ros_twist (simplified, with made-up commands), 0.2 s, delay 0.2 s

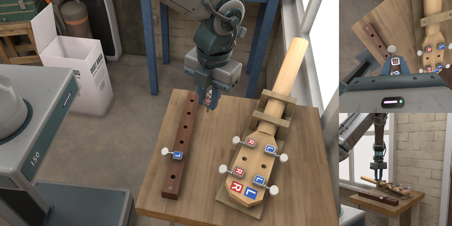R 559 85 130, -1 0 -100, 86 -50 -1, 22. Camera 541 -380 588, -11 67 -73, 99 13 -3

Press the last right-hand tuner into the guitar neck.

twist: {linear: {x: 0.081, y: -0.087, z: 0.000}, angular: {x: 0.02, y: -0.04, z: 1.61}}
gripper: {position: 0.000}
